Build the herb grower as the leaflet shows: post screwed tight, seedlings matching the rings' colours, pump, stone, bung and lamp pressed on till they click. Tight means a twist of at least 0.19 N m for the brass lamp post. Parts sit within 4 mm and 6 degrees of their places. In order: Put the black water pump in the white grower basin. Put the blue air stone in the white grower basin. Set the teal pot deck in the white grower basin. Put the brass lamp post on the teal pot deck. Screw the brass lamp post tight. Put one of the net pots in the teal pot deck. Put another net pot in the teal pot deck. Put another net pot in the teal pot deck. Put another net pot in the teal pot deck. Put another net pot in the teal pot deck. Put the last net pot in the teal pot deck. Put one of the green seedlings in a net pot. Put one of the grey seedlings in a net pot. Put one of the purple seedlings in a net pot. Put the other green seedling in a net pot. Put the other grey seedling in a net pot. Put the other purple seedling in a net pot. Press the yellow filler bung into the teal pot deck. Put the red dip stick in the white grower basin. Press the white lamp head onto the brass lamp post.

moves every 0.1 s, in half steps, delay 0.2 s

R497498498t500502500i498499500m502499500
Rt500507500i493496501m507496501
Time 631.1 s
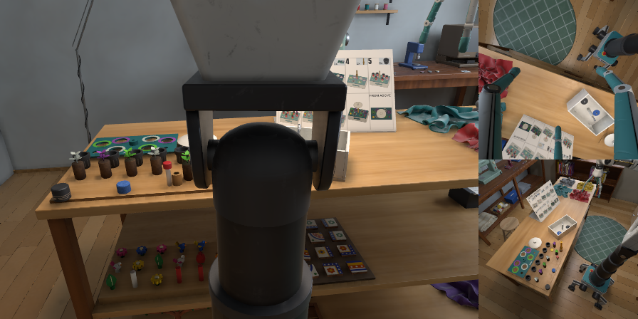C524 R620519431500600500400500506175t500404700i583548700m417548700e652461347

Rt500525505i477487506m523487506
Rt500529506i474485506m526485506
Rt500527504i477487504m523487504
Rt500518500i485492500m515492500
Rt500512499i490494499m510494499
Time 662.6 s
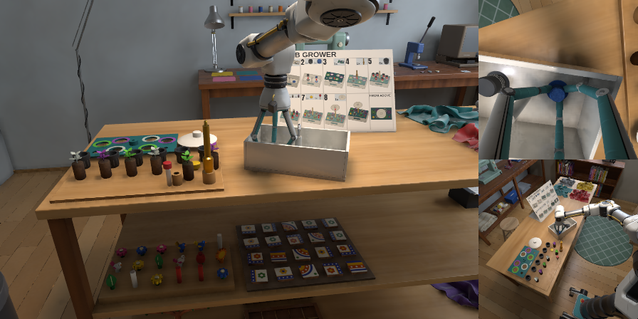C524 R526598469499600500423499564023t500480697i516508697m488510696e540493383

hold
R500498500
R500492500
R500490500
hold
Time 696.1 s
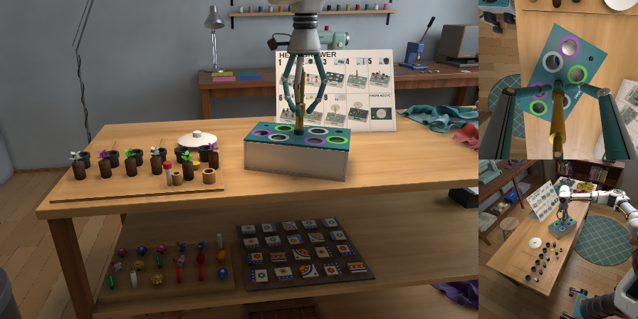C524 R544563468500600499527500596032t500478699i519511699m480511699e550478376

R497496498500358500500e499494502
R498496496500358500500
R499496497500358500500
R498496496500358500500
R499496497500358500500
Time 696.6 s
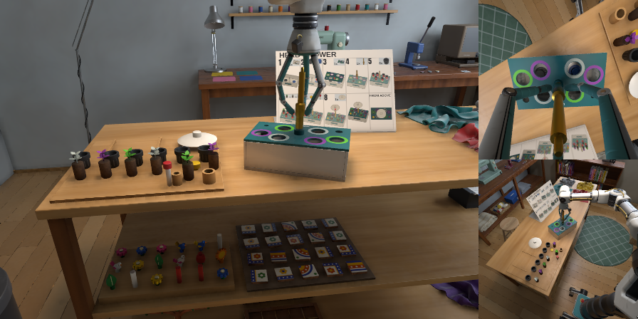C524 R544563468500600500430500572032t500478699i519511699m480511699e551476376

R498496496500358500500
R498496496500358500500e498496503
R498498496500358500500
R497496498502360501500
R498498499502360501500
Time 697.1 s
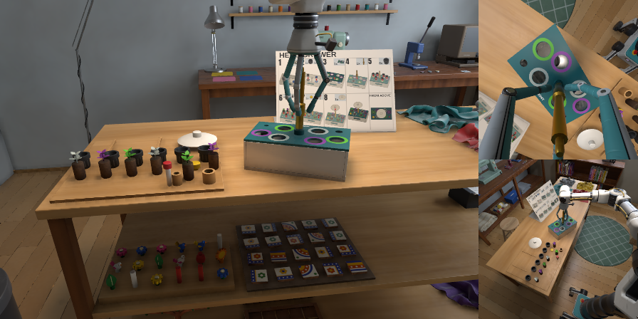C524 R544563468500600500403500476032t500478699i519511699m480511699e551476376

R499498497500358500500
R499498497501358498500e498498503
R497496498501366498500
R497496498500404500500
hold
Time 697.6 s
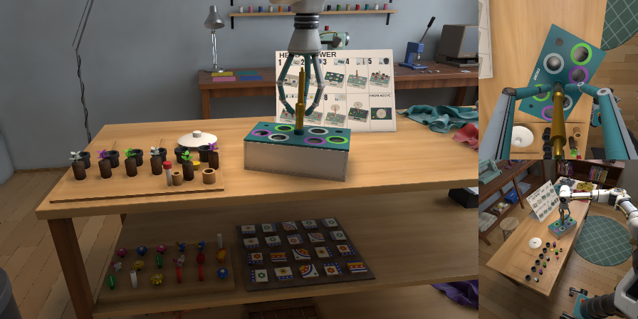C524 R544563468500600500471500404032t500478699i519511699m480511699e551476376

hold
hold
hold
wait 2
Rt500504500i497498500m504498500
R498496496
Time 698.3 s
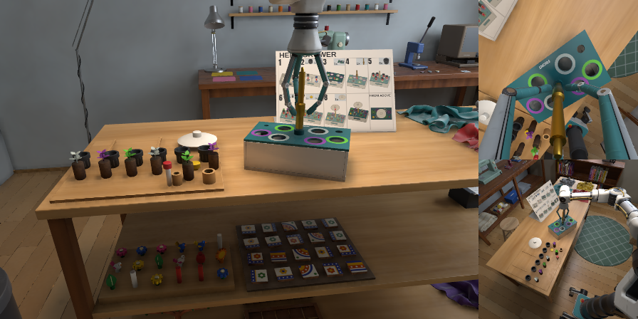C524 R544563468499600500512500401032t500478699i519511699m480511699e551475377

Rt500504500m504498500
Rt500503500i497498501m501500500
Rt500505498i494497498m508496497
Rt500510496i487493495m515492494
Rt500511496i487493494m516491494
Rt500513496i485491494m518490493
R499496497502522501500t500515495i482489493m521488492
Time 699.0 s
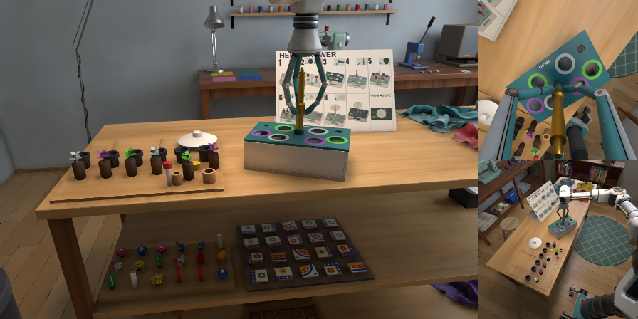C524 R544563468499600500512500401021t500483698i514508698m484509699e551475376

R499496497500564500500m522488491
R499494497501602498500t500515495i481489492
R499496497501624498500t500517494i478489491m523485490e499498502
R499496497501630498500t500519493i475487489m525483488
R499494497500632500500t500521492i472485487m528481486
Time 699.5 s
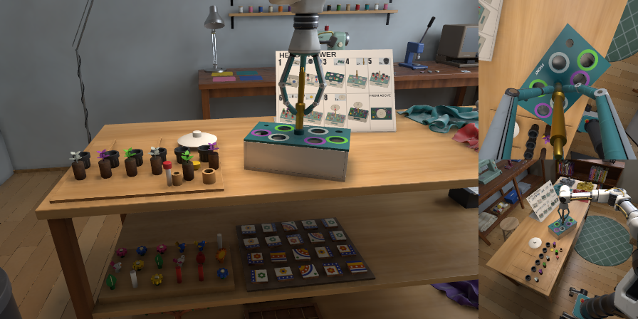C524 R544563468500600500475500403020t500484698i515507698m486509699e551476376

R499494497500632500500
R499494497500632500500i472486487
R498494496500632500500m528480486
R499494497500634500500
R498494499500634500500
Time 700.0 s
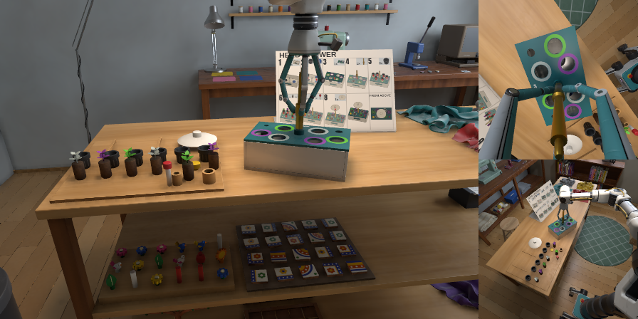C524 R544564468500600500406500465019t500485698i514508698m486510699e551476376

R498496499501632498500e496502507
R498496499501632498500
R498494499501632498500
R498494499500632500500i471487487m526480487
R499494497500632500500
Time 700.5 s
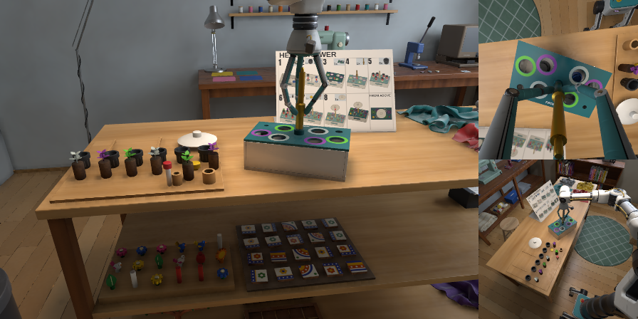C524 R544564468500600500418500558019t500485698i515507698m487509698e551476376

R501494498500632500500
R501494498500634500500e496502507
R501494498500634500500
R501494498500634500500
R501496498501632498500
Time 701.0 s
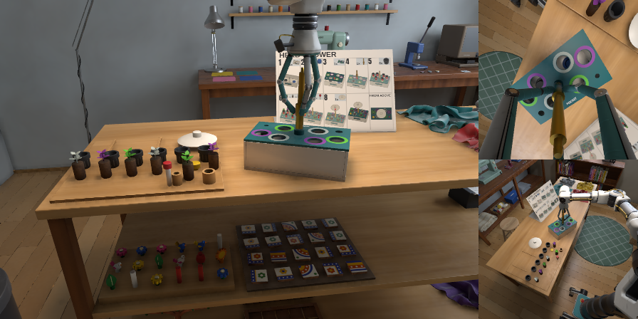C524 R544564468500600499502501600019t500484698i515507698m486509698e550478376

R501496498501632498500
R499496497501632498500e498502503
R499494497500632500500i471489488m526480487
R499494497500632500500
R499496497500632500500
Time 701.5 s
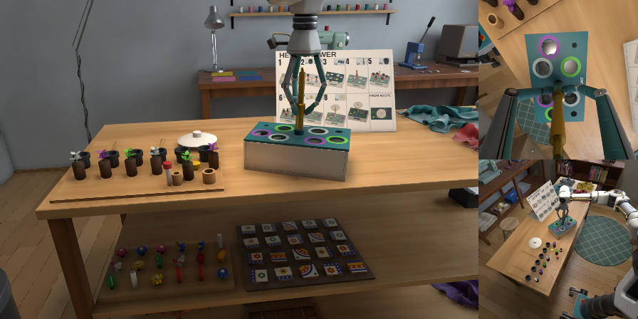C524 R544564468500600500583500555019t500484698i514507698m486508698e550478376

R500496496500634500500
R500494496500634500500
R500496496500632500500e498502503
R499496497500632500500
R499494497500610500500
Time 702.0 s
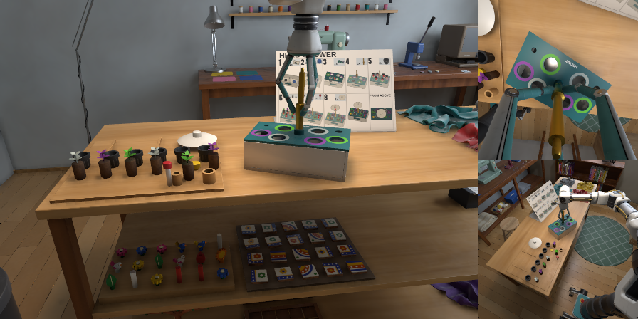C524 R544564468499600500593501462019t500484698i513508698m485507699e550479376

R498494496500568500500
Ri474486488m529482486
hold
R498494496501502498500
hold
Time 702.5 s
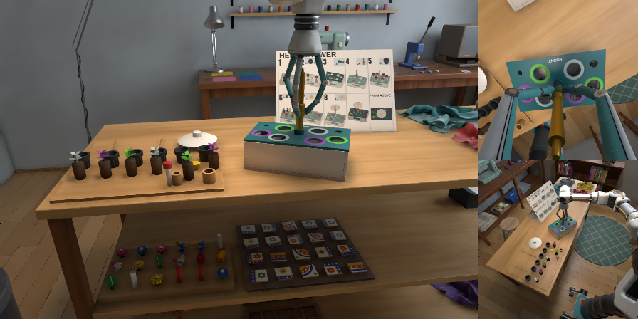C524 R544564468499600500556500417019t500484698i513508698m484507699e550479376

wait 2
Rt500511497i486493495m515491494
Rt500501500i500500501m500500501
Rt500499500i501500500m499500500
Rt500499500i501501500m499500500
Rt500499499i501501499m499501499
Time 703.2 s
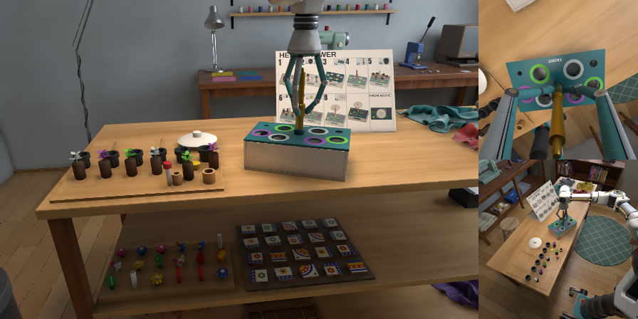C524 R544564468500600500556500417021t500483698i514508699m484508699e550479376

Rt500499499
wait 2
R498498496500476500500i502501500m499501500
R498498496500436500500t500499501i503501500
R498498496500396500500t500498502i503501501m499502501
R497496498500376500500
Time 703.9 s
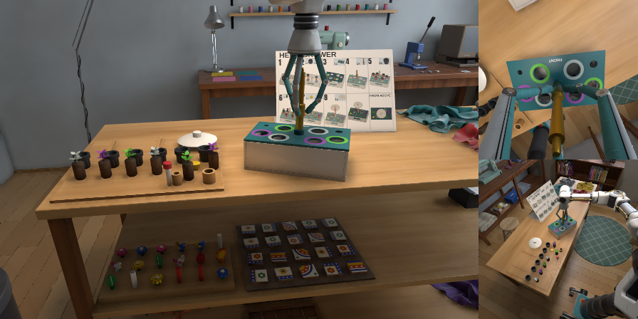C524 R544563468500600500561500421027t500480698i516510698m481510699e550479376

R498496499500368500500e497494505
R498496499500368500500t500499500
R499496497500368500500
R498498496500368500500i501500500
R497496498500368500500
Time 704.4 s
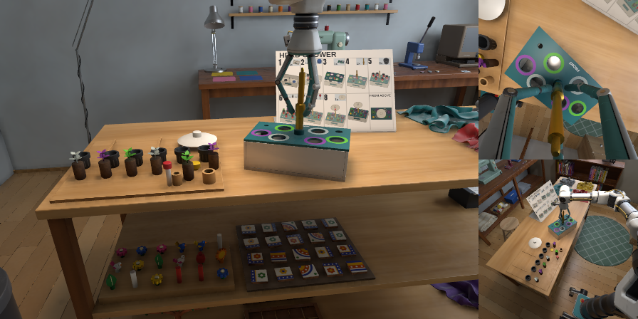C524 R544564468500600500600500499032t500478699i519511699m481511700e550478376

R497496498500368500500
R497496498500368500500e498496503
R498496496500368500500
R498496496500366500500
R498498496500366500500
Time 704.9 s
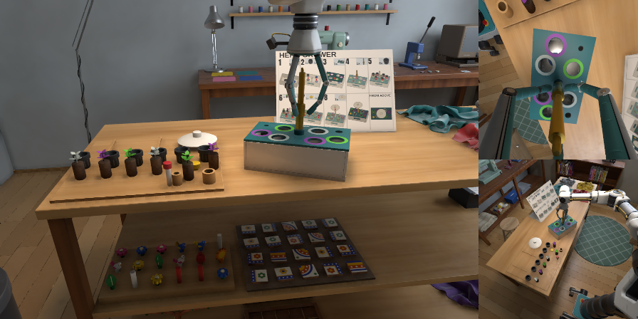C524 R544564468500600500558500581032t500478699i520511699m481511700e550478376

R498496499500368500500
R499496497500368500500e498498503
R499496497500368500500
R498496496500368500500
R498498496500368500500
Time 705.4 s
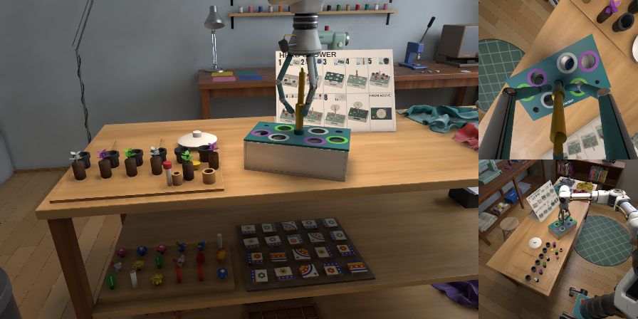C524 R544563468500600500465500594032t500478699i520511699m481511700e550478376

R497498498500368500500e498496503
R499498497500368500500
R499496497500368500500
R498496496500368500500
R497496498500366500500
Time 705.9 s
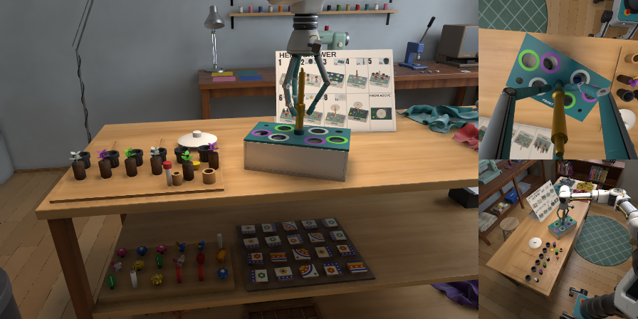C524 R544564468500600500403500525032t500478699i520511699m481511700e551476376

R497496498500366500500
R497496498500368500500e498494503
R498496496502368501500
R498496496502368501500
R499498497500368500500
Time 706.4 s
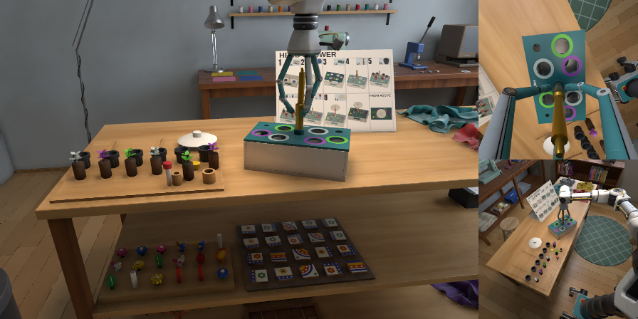C524 R544564468500600500425500434032t500478699i520511699m481511700e551476376

R498496499500368500500
R498496499500390500500
R497496498502432501500
hold
R498496496501492498500
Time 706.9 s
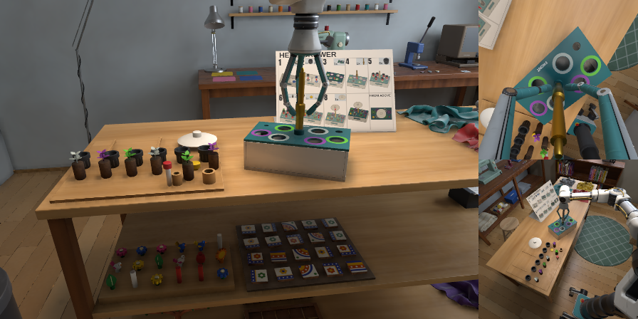C524 R544564468499600500506500400032t500478699i520511699m481511700e551475377

hold
hold
hold
Rt500505500i496498500m505497499
hold
Rt500505500i496498500m504497500
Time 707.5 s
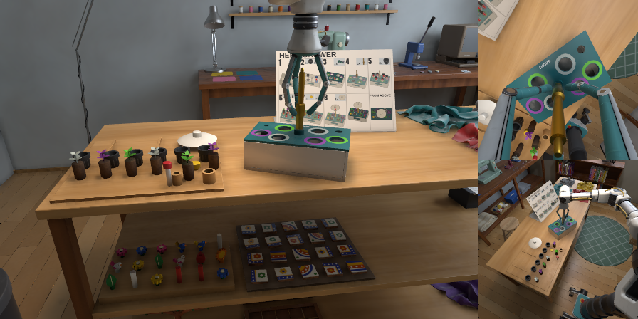C524 R544563468500600500514500401032t500478699i520511699m481511700e551475376

Rt500503499i497499499m504498499
Rt500508497i490495497m512493496
Rt500511496i486492495m516491494
R499498497500524500500t500513495i484491493m519489492
R498496496500564500500t500515495i481489493m522487491e497500505
R498496496500604500500i481490493
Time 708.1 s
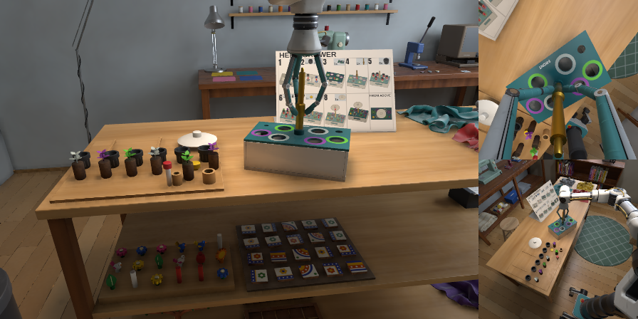C524 R544564468500600500513500401021t500484699i514508699m484509699e551475376

R499496497500624500500
R499496497500632500500i480492492m520486491
R499496497500632500500
R498496496500632500500e498500503
R498496496501632498500
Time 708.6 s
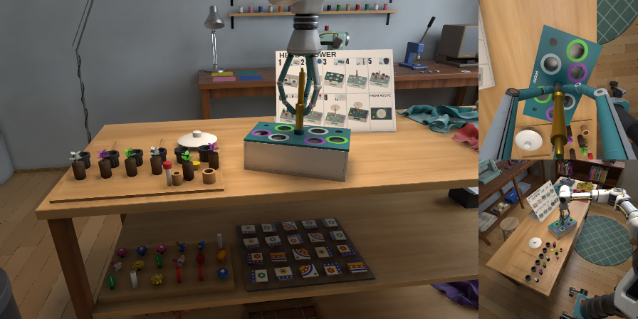C524 R544564468500600500441500420020t500485698i515507698m485510699e551476376

R498496496501632498500
R498496499500634500500
R498496499500634500500i479493492m520485491
R498496499500634500500
R498496499500632500500t500516494i475491490m522483489e497500505
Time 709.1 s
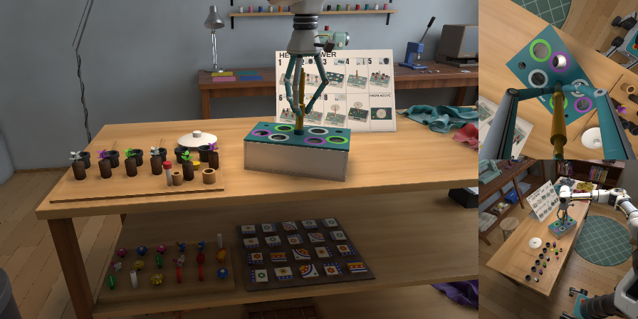C524 R544564468500600500400500503020t500485698i515507698m486510699e551476376

R498496499500632500500t500518493i472489488m525482487
R498496499500632500500t500521492i470487487m528480486
R498496499500632500500
R500496500501632498500
R501496498501634498500i470488487
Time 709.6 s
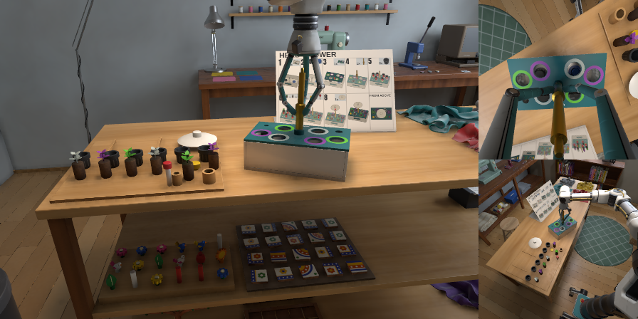C524 R544564468500600500446500584020t500485698i515508698m486509699e551477376

R501496498500634500500
R501496498500634500500e497502505
R501496498500632500500
R501496498500632500500
R501496498500632500500
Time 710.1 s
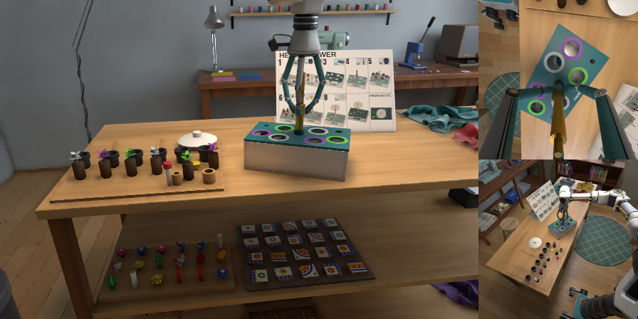C524 R544564468499600500540501592020t500484698i515508698m486509699e550478376

R501496498500632500500
R501496498498634499500
R499496497499634497500e496502507
R499496497499634497500
R500496496501632498500
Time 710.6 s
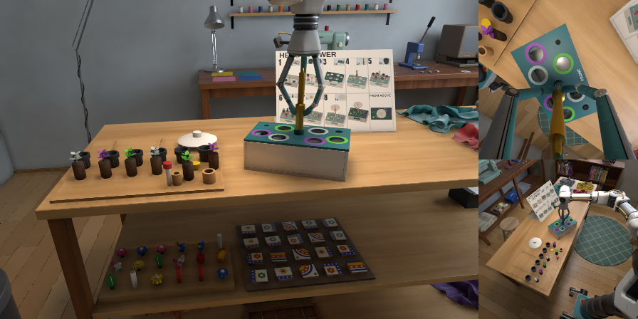C524 R544564468499600499598501519020t500484698i514508698m486508699e550479376

R500496496500632500500
R500496496500632500500
R499496497500610500500
R499496497500568500500
hold
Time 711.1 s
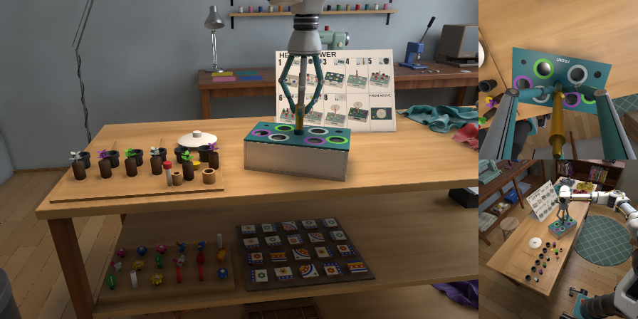C524 R544564468499600500572500430020t500484698i514508698m485508699e550479376

R499496497500508500500
hold
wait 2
Rt500511497i485493495m515490494
Rt500501500i500500501m501500500
Rt500499500i501501500m499500500
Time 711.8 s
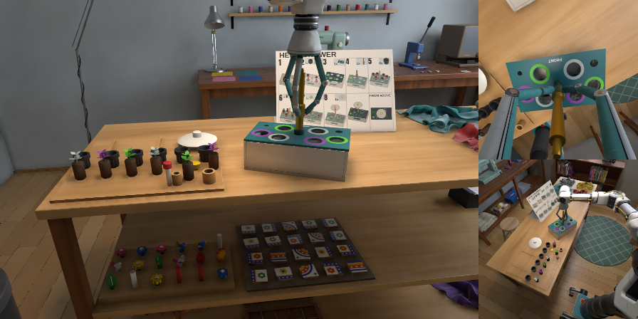C524 R544564468499600500556500417021t500484698i514508698m485509699e550480376

Rt500499500i501501500m499500500
Rt500498499i501501499m499500499
Ri501501500m499501500
Ri501501500
hold
R498496496500476500500t500499501i502501500m499501500
R498496496500436500500t500498501i502501501e498496503
R498496496500396500500t500498501i502501501
R497496498500376500500t500498501i502501501
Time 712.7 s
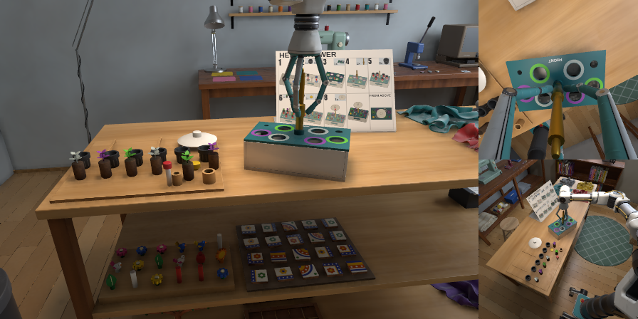C524 R544564468499600500561500421028t500480698i517510698m481511699e550480376

R497496498500370500500
R497496498502368501500e499496502
R498496496502368501500
R498496496502368501500
R498498496500368500500
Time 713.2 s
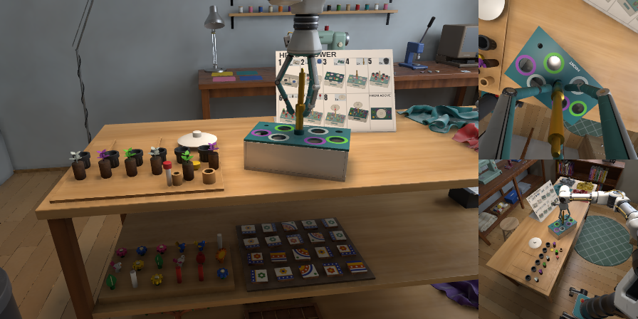C524 R544564468499600500600501498032t500477700i519511700m481511699e550479376

R498496499500368500500
R498496499500368500500e497494505
R497496498502368501500
R498496496502368501500
R498498496500368500500
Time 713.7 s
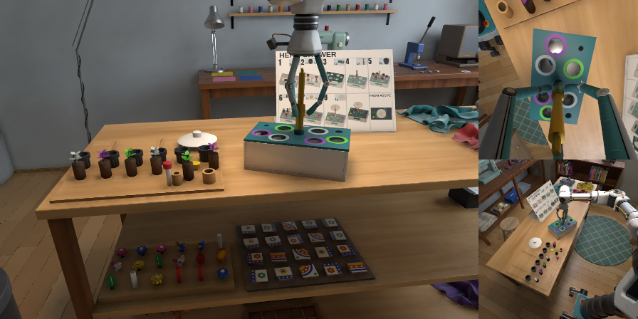C524 R544564468499600499558501581032t500477700i519511700m481511699e550478376

R499496497501368498500
R498498499501366498500
R498496496500366500500e498496503
R498496496500368500500
R498496496500368500500
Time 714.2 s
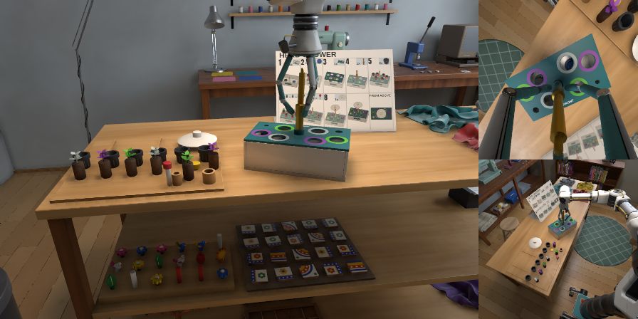C524 R544564468500600500466500594032t500477700i519511700m481511699e550478376

R499496497500368500500
R498498496500368500500
R499496497500368500500
R497498498500368500500e498494503
R497496498500368500500
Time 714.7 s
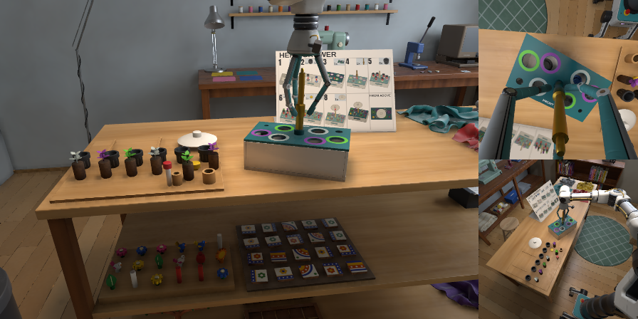C524 R544564468500600500403500525032t500477700i519511700m481511699e551477376

R498496496502368501500
R498496496502368501500
R499498497502368501500
R497498498500368500500
R497496498501368498500
